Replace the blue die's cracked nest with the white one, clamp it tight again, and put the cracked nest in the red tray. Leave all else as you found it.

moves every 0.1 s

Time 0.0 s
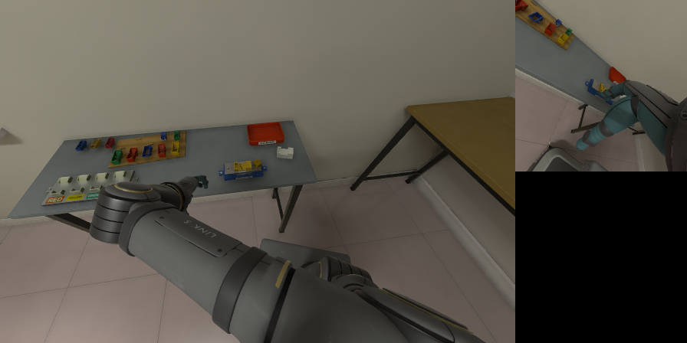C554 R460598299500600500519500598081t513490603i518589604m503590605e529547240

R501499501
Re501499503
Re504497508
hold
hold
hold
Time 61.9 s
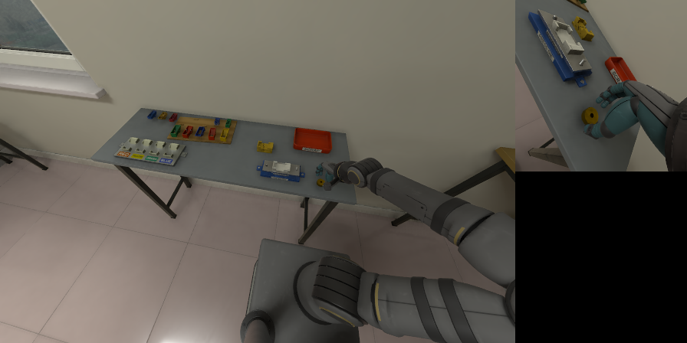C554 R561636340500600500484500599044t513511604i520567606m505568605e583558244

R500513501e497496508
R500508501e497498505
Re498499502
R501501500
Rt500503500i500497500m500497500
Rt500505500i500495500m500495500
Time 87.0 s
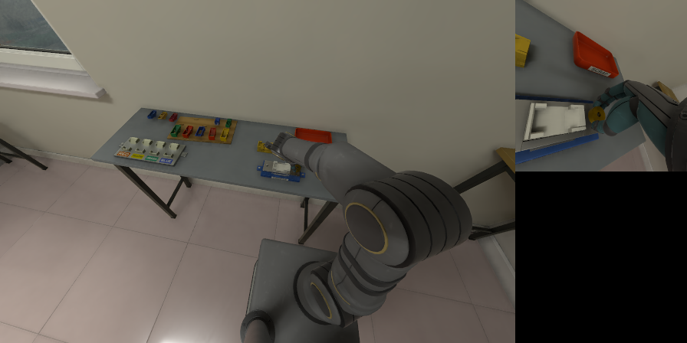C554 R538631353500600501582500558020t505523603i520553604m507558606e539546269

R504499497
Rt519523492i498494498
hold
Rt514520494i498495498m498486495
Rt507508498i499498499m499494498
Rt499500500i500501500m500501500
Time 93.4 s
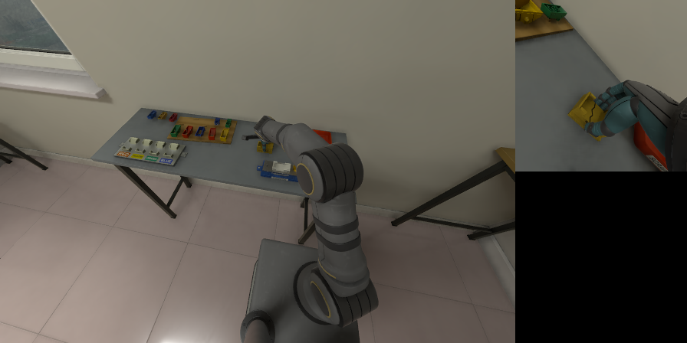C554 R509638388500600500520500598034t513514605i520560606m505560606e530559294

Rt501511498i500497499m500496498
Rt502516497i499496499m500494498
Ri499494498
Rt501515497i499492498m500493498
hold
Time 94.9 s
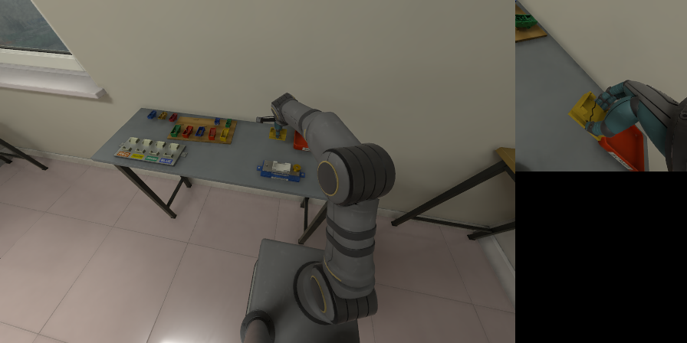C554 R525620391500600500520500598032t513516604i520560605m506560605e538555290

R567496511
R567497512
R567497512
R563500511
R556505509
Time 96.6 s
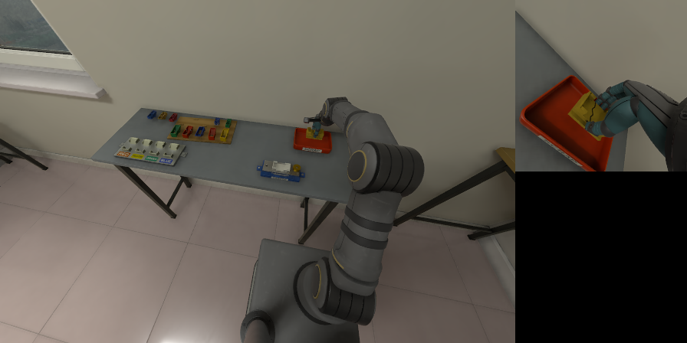C554 R563627397500600500520500598032t513516604i520560605m506560605e553559295

R500529499
R500524500
R500517500
R500511500
hold
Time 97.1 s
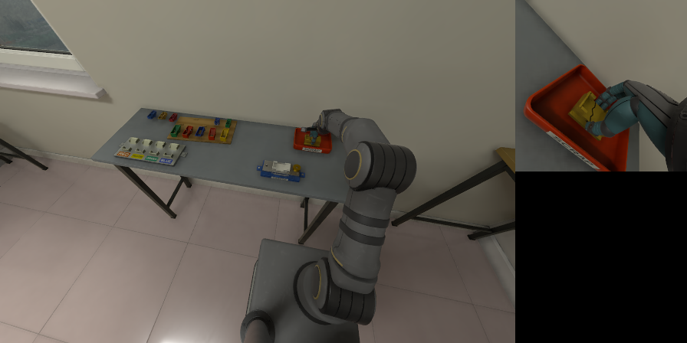C554 R563636397500600500520500598032t513516604i520560605m506560605e553561298

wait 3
Rt501507499i500496499m500496499
Rt500499500i500499500m500499500
Ri500501500m500501500
Rt500499500i500502500m500502500
Rt500499500i500503500m500503500
Rt500498500i500503500m500503500
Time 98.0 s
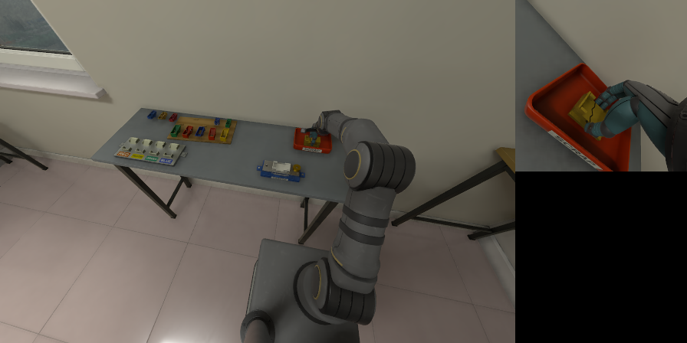C554 R563637397500600500520500598036t513513604i520562605m506562605e553561298

Rt500497500i500503500m500503500
R501500500t500499500i500503500m500503500
hold
hold
R500497500i500501500
R500492500
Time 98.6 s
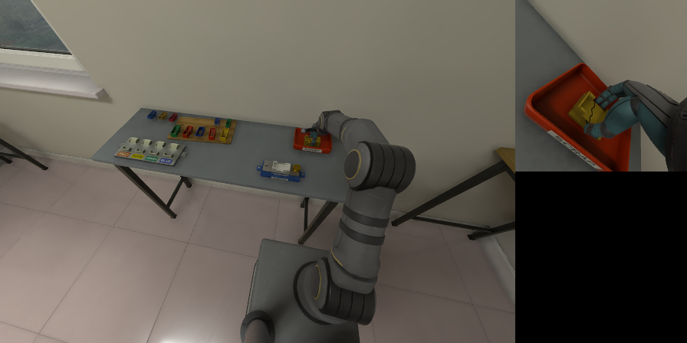C554 R563637397500600500520500598042t513512604i520566605m506566605e553561298

R500481500t500496500i500506500m499506500
R501469500t500490500i500511500m499511500
R500458496t500485500i500515500m500516500
R499451489t500485500i499512501m500515500
R496450479i499508500
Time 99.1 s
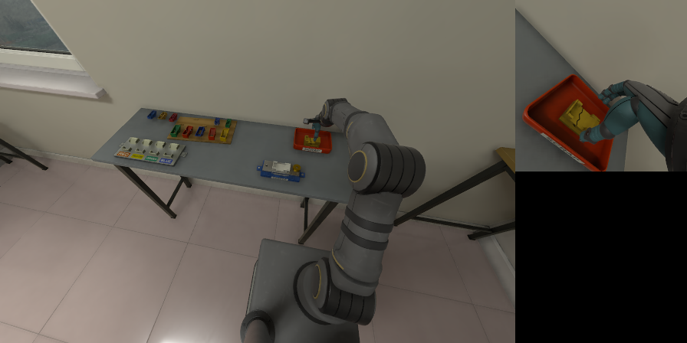C554 R563624395500600500520500598071t513498605i520581606m505581606e553557293

R495453472i500504500
R494457468
R494460468
R495466472
R496474479
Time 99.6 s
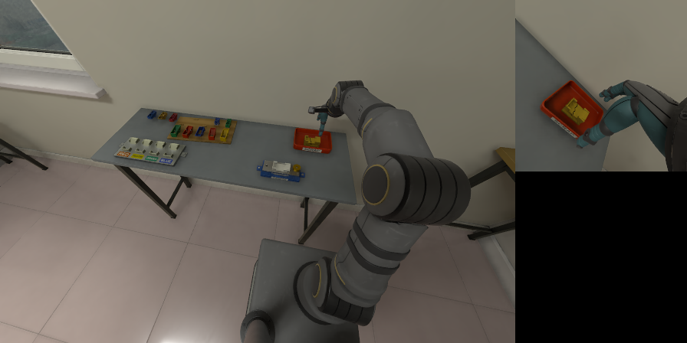C554 R560605383500600501520499598080t513493604i520585606m505586605e550549279

R498484487
hold
hold
hold
hold
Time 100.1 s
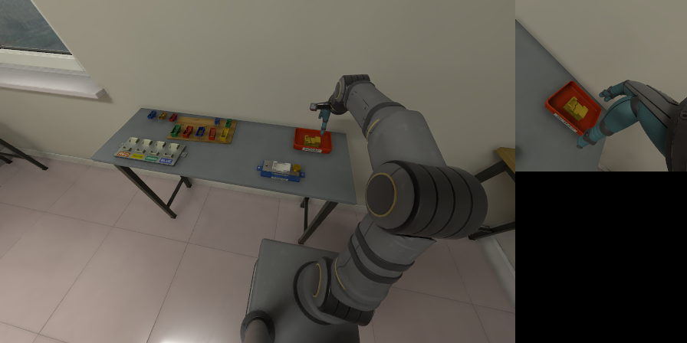C554 R560601379500600500520500598080t513493604i520585606m505586605e549547275

hold
hold
hold
hold
hold
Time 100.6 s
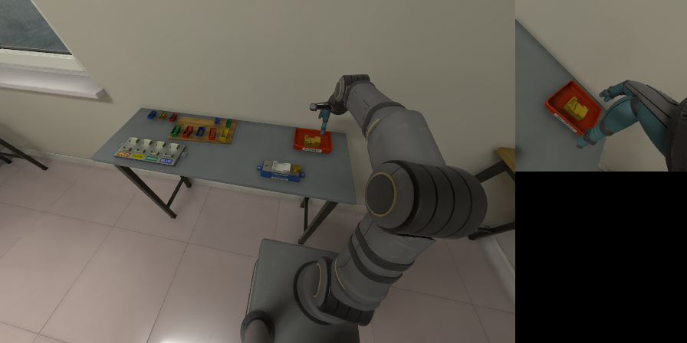C554 R560601379500600500520500598080t513493604i520585606m505586605e549547275

done
